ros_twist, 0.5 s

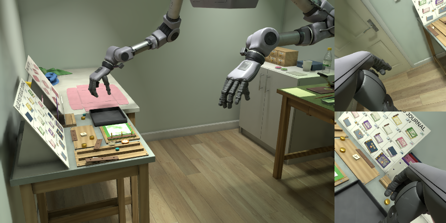R 380 -457 129, 4 0 -100, 100 5 4, 57, tips 15 -9 124, 22 64 126, 5 64 125, -11 40 66, -27 38 59. L 217 314 266, 0 0 -100, -100 0 0, 96, tips 15 12 123, 26 -105 124, 5 -106 125, -16 -106 122, -40 -102 103. Base. Camera 1008 1030 595, -54 -77 -33, -82 58 0

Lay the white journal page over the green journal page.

right_twist: {linear: {x: 0.111, y: -0.087, z: 0.041}, angular: {x: 0.00, y: -0.02, z: -0.25}}
right_gripper: {position: 0.044}
right_thumb: {thumb_x: 0.000, thumb_y: 0.022, thumb_z: 0.000}
right_index: {index_x: -0.001, index_y: -0.002, index_z: -0.001}
right_middle: {middle_x: 0.000, middle_y: -0.004, middle_z: -0.001}
right_ring: {ring_x: 0.000, ring_y: 0.000, ring_z: 0.002}
right_little: {little_x: 0.001, little_y: 0.000, little_z: 0.003}
left_twist: {linear: {x: 0.000, y: 0.000, z: 0.000}, angular: {x: 0.00, y: 0.00, z: 0.00}}
left_gripper: {position: 0.096}
left_thumb: {thumb_x: 0.000, thumb_y: 0.000, thumb_z: 0.000}
left_index: {index_x: 0.000, index_y: 0.000, index_z: 0.000}
left_middle: {middle_x: 0.000, middle_y: 0.000, middle_z: 0.000}
left_ring: {ring_x: 0.000, ring_y: 0.000, ring_z: 0.000}
left_little: {little_x: 0.000, little_y: 0.000, little_z: 0.000}
cmd_vel: {linear: {x: 0.000, y: 0.000}, angular: {z: 0.000}}
